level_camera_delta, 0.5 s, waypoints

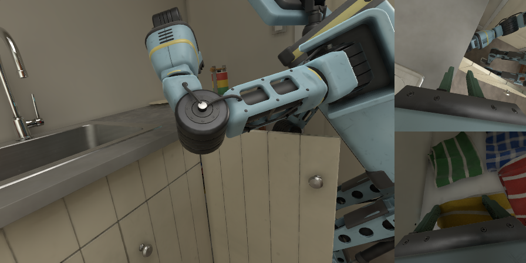R -37 521 911, -60 73 32, 47 -1 88, 98. L -21 52 679, 17 88 44, 93 0 -37, 30. Base. Camera 1064, -3 26 96, 99 12 0

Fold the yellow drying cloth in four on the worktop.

R494505506500500499501 L499500500500499500500 B500500500
